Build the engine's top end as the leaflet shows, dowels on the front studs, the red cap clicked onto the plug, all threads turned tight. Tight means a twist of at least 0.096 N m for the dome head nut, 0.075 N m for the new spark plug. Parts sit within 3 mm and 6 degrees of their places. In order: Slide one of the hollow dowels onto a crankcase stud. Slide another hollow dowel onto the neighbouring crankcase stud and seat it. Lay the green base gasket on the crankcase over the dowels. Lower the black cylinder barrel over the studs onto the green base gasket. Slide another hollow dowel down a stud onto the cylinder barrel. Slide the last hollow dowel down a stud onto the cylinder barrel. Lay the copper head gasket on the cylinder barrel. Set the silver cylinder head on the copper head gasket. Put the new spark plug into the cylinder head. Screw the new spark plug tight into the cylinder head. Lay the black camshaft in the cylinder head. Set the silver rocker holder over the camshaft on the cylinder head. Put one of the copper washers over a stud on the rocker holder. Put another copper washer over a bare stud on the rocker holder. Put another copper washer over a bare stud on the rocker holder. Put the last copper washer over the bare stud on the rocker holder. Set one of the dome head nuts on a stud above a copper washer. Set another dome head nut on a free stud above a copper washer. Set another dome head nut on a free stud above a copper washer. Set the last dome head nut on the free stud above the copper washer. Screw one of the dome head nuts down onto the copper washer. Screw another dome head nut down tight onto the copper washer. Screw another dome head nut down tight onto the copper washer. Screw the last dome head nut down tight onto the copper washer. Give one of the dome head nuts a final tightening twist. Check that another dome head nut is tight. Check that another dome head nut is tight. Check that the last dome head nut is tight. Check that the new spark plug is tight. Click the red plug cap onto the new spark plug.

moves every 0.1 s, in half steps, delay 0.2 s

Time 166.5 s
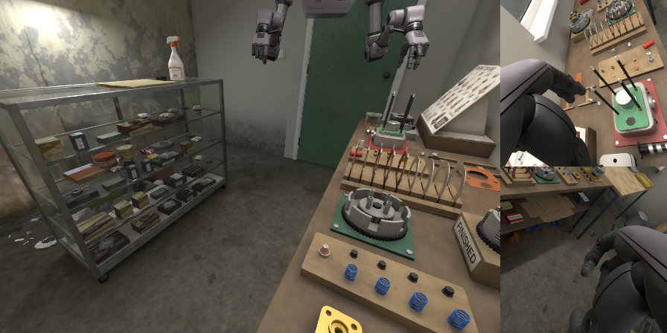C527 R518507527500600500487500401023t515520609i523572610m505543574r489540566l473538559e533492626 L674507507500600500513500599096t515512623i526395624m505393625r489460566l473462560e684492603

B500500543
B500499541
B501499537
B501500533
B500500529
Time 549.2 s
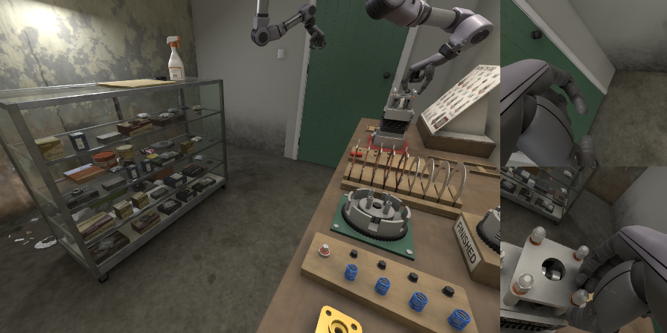C527 R665529473500600501426500568024t515527624i522566625m505566625r489540566l473538559e611456464 L606488634500600500406500467013t515473609i523434610m505457574r489460566l473463559e514472599

hold
hold
hold
Rt500503500i500498500m500498500
Rt500504500i500496500m500496500
Rt500504500
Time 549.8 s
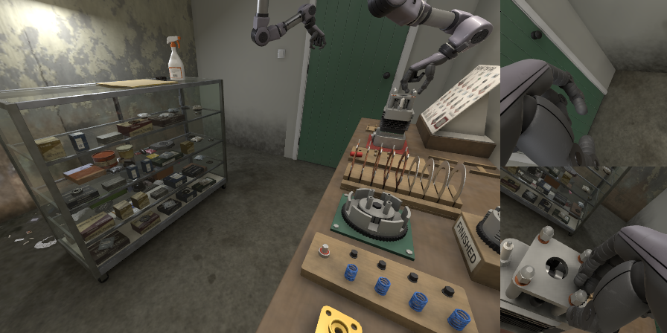C527 R665528473500600500424500565024t515527624i522566625m505566625r489540566l473538559e611455465 L605488634500600500406500467013t515473609i523434610m505457574r489460566l473463559e514472600

Rt500504500i500496500m500496500
Rt500503500i500496500m500496500
Rt500504500i500496500
Rt500504500i500496500m500496500
Rt500499500i500496500m500496501
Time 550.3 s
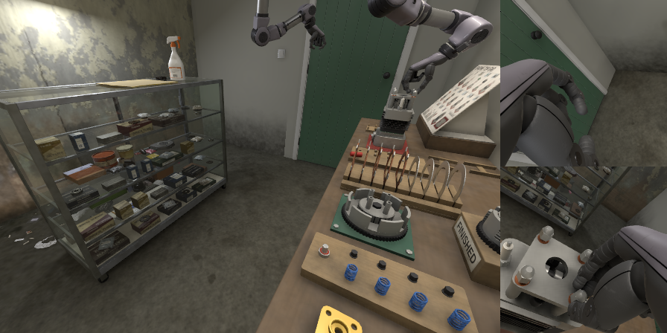C527 R665528473500600500424500565014t515532624i522561625m505561625r489540566l473538559e611455465 L605488634500600500406500467013t515473609i523434610m505457574r489460566l473463559e514472600

Ri500501500m500496501
Rm500495500
Rm500494500
Rt501505499i500496499m500498498
Rt501511497i499493498m500496497r500500497l500500498
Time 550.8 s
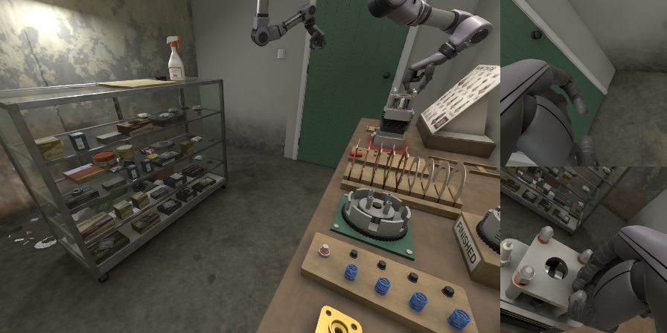C527 R665528473500600500424500565011t515532624i522560625m505555626r489540566l473538559e611456465 L605488634500600500406500467013t515473609i523434610m505457574r489460566l473463559e514472600

hold
R501500498500506500500t501511497m500495498r500500497l500500497
R501500498500514500500t501513496i499493498m500495497r500500497
R500500500500532500500t501513496i499492498m500494497l500500498
R498502499500554500500t502513496r500500497l500500498
